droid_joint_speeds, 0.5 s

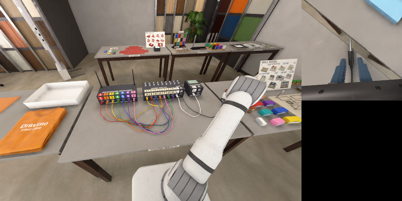R joints 51 49 73 3 39 -7, 527 -569 886, 23 -24 -94, -72 -70 0, 24. Torso joints 454. Base. Camera 6 140 1491, 73 -10 -68, -13 -99 0

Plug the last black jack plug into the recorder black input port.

[-0.01, 0.05, 0.01, -0.02, -0.07, 0.06, 0.78, 0.000, 0.000, 0.000, 0.000]
